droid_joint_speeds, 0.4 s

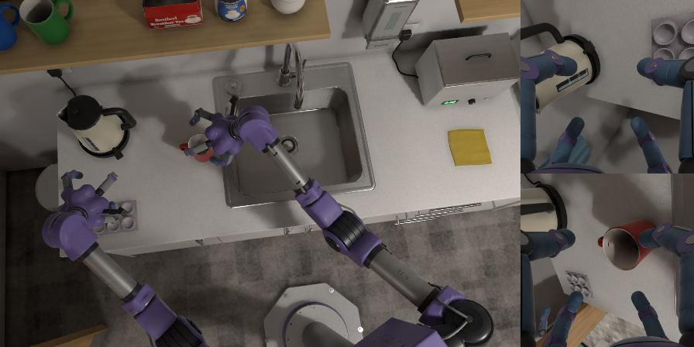R joints 62 -11 47 48 -96 -144, 868 -4 1071, 40 47 -79, -90 5 -43, 113, tips 0 -67 179, 66 0 179, 0 66 179, -66 0 179. L joints 70 14 42 55 -101 31, 899 360 1114, 50 -22 -84, -86 -20 -46, 107, tips 0 63 178, 64 0 179, 0 -64 178, -64 0 179. Camera 420 97 2381, 19 -14 -97, -56 -83 1

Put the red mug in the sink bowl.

[0.02, 0.00, -0.15, -0.06, 0.16, -0.11, 0.42, 0.000, 0.000, 0.000, 0.000, 0.000, 0.000, 0.000, 0.000, 0.000, 0.000, 0.000, 0.000, 0.00, 0.00, 0.00, 0.00, 0.00, 0.00, 0.45, 0.000, 0.000, 0.000, 0.000, 0.000, 0.000, 0.000, 0.000, 0.000, 0.000, 0.000, 0.000]
